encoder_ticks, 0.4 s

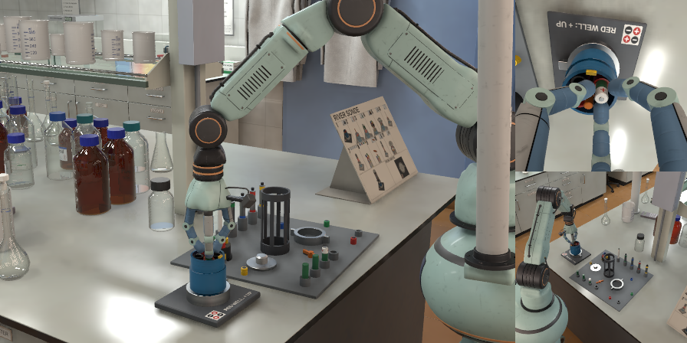R joints -35 40 92 -5 44 -28, 451 314 934, 1 -1 -100, 40 92 0, 18, tips 0 -16 146, 16 8 146, -15 9 146. Torso joints 313. Base. Camera -303 1311 1446, 52 -81 -27, -84 -54 1
1652,2502,3092,1989,2549,1726,18,0,-16,146,16,8,146,-15,9,146,313,0,0,2048

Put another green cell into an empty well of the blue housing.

1652,2480,3095,1991,2568,1723,22,0,-18,146,17,9,146,-16,10,146,313,0,0,2048
